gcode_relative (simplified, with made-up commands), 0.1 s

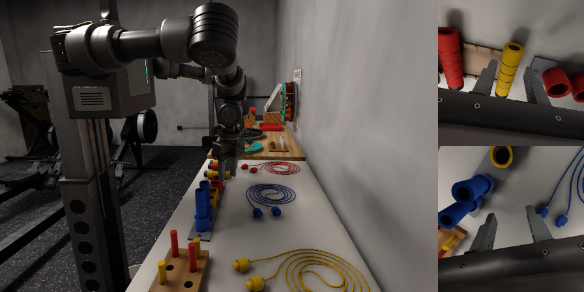R 452 -147 162, -6 5 -100, 67 75 0, 46. L 445 204 69, -17 1 -98, -9 -100 0, 42. Base. Camera 473 -924 474, -6 96 -26, 100 5 -2

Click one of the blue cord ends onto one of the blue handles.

T1 G91 G1 X7.9 Y0.6 Z-5.2 A0.4 B0.4 C8.6 S45.8
